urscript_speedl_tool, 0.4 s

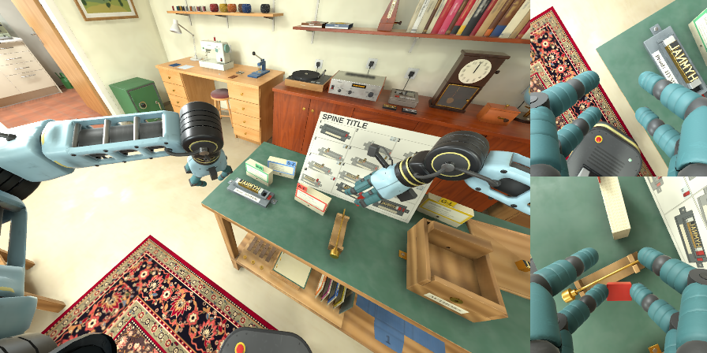R 261 382 318, -28 89 37, 80 0 60, 32, tips 19 -24 131, 19 24 131, -19 18 131, -19 -17 131. L -156 349 358, -22 88 42, 88 0 47, 32, tips 19 24 131, 19 -24 131, -19 -24 131, -19 24 131. Base. Head 5 45. Camera 570, 0 71 71, 100 0 0

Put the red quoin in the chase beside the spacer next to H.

speedl(in_tool([0.189, -0.111, 0.189, 0.17, -0.01, -0.33]), a=5) # right
rq_move(181) # right
set_thumb([0.000, 0.000, 0.000]) # right
set_index([0.000, 0.000, 0.000]) # right
set_middle([0.000, 0.000, 0.000]) # right
set_ring([0.000, 0.000, 0.000]) # right
speedl(in_tool([0.000, -0.001, 0.000, 0.00, 0.00, 0.00]), a=5) # left
rq_move(183) # left
set_thumb([0.000, 0.000, 0.000]) # left
set_index([0.000, 0.000, 0.000]) # left
set_middle([0.000, 0.000, 0.000]) # left
set_ring([0.000, 0.000, 0.000]) # left
set_base([0.000, 0.000, 0.000])
set_head([0.00, 0.00])
